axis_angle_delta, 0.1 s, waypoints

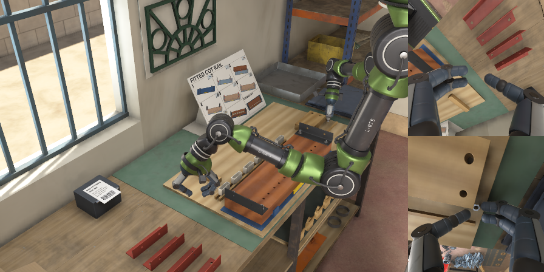R 480 -504 28, 0 0 -100, 32 -95 0, 16, tips 0 -17 130, 12 16 131, -12 16 131. L 500 432 195, 0 0 -100, 67 74 0, 26, tips 0 22 129, 12 -21 130, -12 -21 130. Base. Camera -137 1187 1033, 53 -66 -54, -79 -62 -2

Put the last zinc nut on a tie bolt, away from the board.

right position: 0.1 0.0 -1.2; rotation: -0.03 0.00 1.00 1.9; gripper: 1.7; thumb: 0.0 -0.1 0.0; index: 0.0 0.1 0.0; middle: 0.0 0.0 0.0
left position: 0.0 -0.1 0.1; rotation: -1.00 0.07 0.00 0.1; gripper: 2.5; thumb: 0.0 0.0 0.0; index: 0.0 0.0 0.0; middle: 0.0 0.0 0.0
base: 0.0 0.0 0.0
